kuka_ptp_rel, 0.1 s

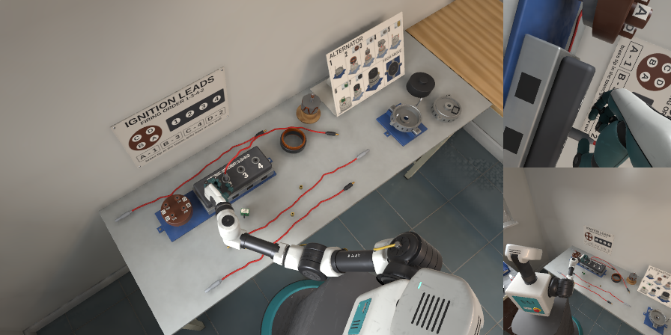R joints 30 -10 50 -85 -50 11, 630 -269 113, 11 -93 -35, 99 12 0, 18, tips 17 24 107, 17 70 108, 7 44 74, -10 40 66, -22 39 59. Torso joints 450. Base. Camera 275 155 1374, 20 -38 -90, -89 -46 -1

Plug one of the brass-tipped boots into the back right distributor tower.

PTP_REL {A1 0.79, A2 -0.92, A3 2.34, A4 1.68, A5 -1.54, A6 -3.78}
GRIP(18.7)
